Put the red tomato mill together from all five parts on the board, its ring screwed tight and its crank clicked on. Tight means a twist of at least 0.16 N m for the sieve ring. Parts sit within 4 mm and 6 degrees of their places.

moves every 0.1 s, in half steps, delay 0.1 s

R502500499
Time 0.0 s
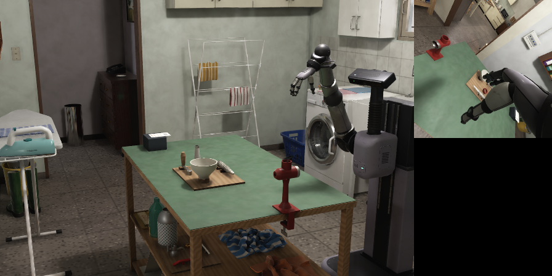C514 R606587795500600500408500460081t513490603i518589604m503590605r489590602e651601845

R502494499e500496500
R502482499e500482500
R502464499e502466495
R502446499e514462467
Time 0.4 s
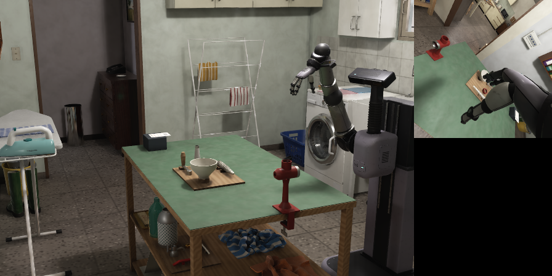C514 R606584795500600500408500460081t513490603i518589604m503590605r489590602e651599845

R502436499e521460451
R501436497e517456459
R501440497e508450483
R500440500e503446497
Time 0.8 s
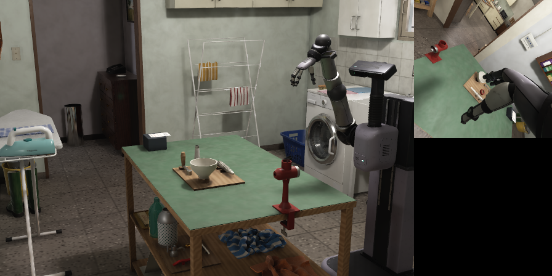C514 R606575795500600500408500460081t513490603i518589604m503590605r489590602e654593839

R500442500e500444500
R501450497e487436530
R501464497e478442552
hold
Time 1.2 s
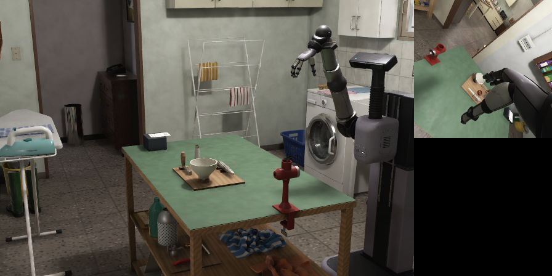C514 R606566795500600500408500460081t513490603i518589604m503590605r489590602e654583840

hold
hold
hold
hold
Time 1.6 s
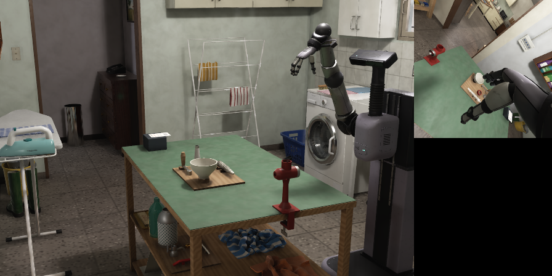C514 R606564795500600500408500460081t513490603i518589604m503590605r489590602e651578845

hold
hold
B505506502
B515516505
B526527509
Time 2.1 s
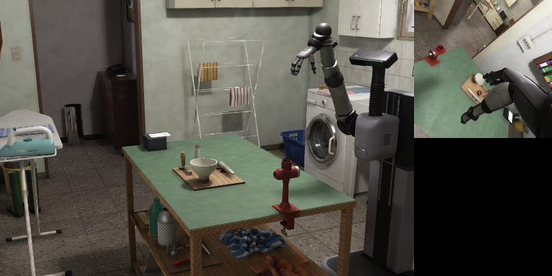C514 R606564794500600499408500460081t513490603i518589604m503590605r489590602e651579844

B534535511
B537539513
B536537512
B531532511
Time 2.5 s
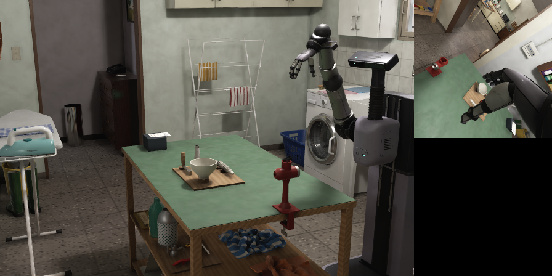C514 R599565768500600500410500457081t513490603i518589604m503590605r489590602e644579824

B522523508
B511512504
hold
hold
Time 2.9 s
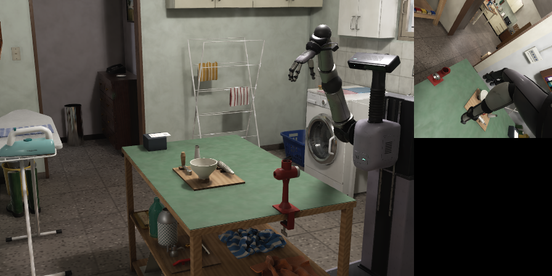C514 R597565755500600500411500455081t513490603i518589604m503590605r489590602e640578809

hold
hold
hold
hold
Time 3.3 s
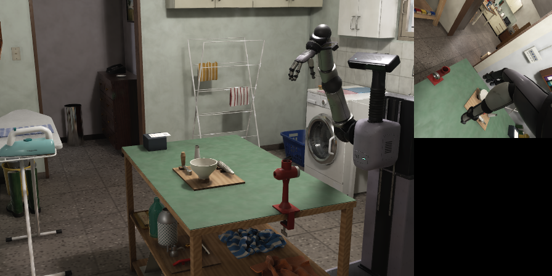C514 R597564756500600500411500455081t513490603i518589604m503590605r489590602e640579809

hold
hold
Rr500497501
Ri501500500m501500500r500480499
Ri502500500r501451484
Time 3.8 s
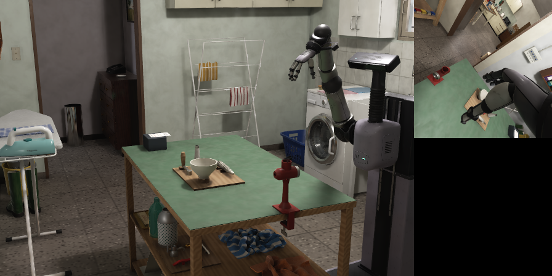C514 R597564756500600500411500455081t513490603i518589604m503590605r489589602e640579809

Rm502500500r502449462
Rr502467457
hold
Rr500500487
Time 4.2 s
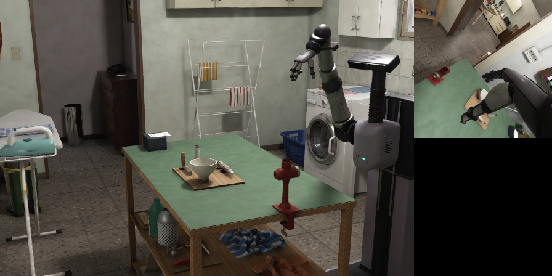C514 R597564756500600500411500455081t513490603i520589604m505590605r491534569e640579809

Rr500501495
R499500503500504500500
R489506514501514502500
R478514528500526504500
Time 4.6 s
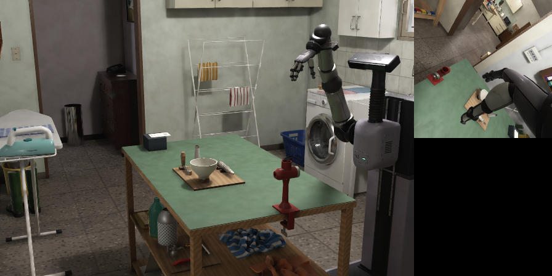C514 R597564757500600500410500456081t513489603i520589604m505590605r491534556e639578810

R467520539500536504500
R460524547500542504500
R458524548502546504500
R456526549506546504500
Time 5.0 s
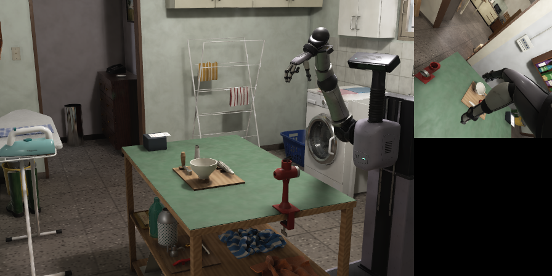C514 R592567762498600500404498473081t513489603i520589604m505590605r491534556e636577817

R454526548507546501500
R447530548508544498500
R433536546509536491500
R417542545508522490500
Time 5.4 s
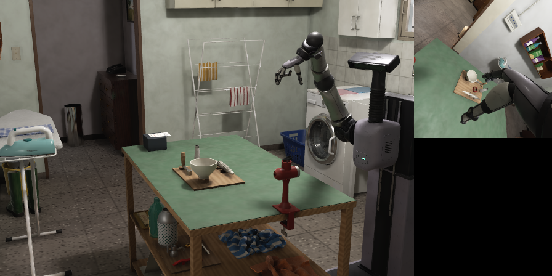C514 R584572771498600504400498500081t513489603i520589604m505590605r491534556e633578821

R399542540501502497500
R390542538494488511500
R388540543488490526500
R395538549482498533500
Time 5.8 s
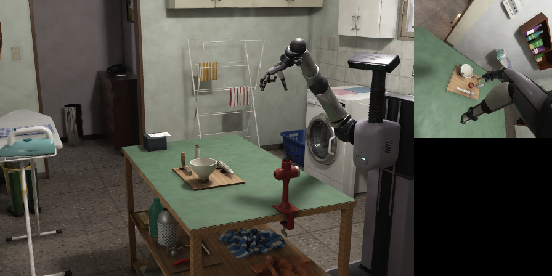C514 R567580779500600506400500506081t513489603i520589604m505590605r491534556e626582823

R403536553479510536500
R414534553480516533500
R430528543482516528500
R449520532485514520500
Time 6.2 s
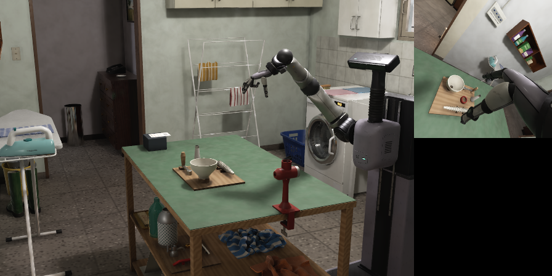C514 R547587789478597495403479512081t513489603i520589604m505590605r491534556e620587841

R473510517490508511500
hold
hold
hold
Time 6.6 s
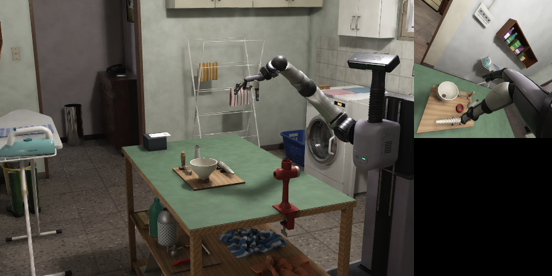C514 R541589792471595490405473518081t513489603i520589604m505590605r491534556e619589844

hold
hold
R504496498
R505496497
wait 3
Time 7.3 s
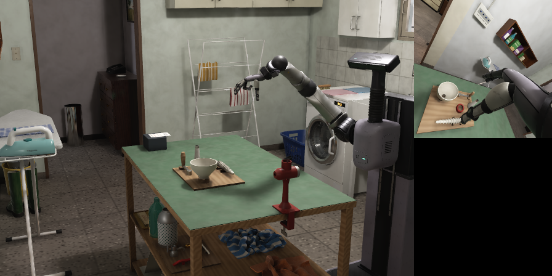C514 R542589792471595490405473518081t513489603i520589604m505590605r491534556e619589844

hold
R499498498501500502500
R490500498501502506500
R473504495502504514500
R453508493502506523500e498500492
R436510490504506533500e497502488
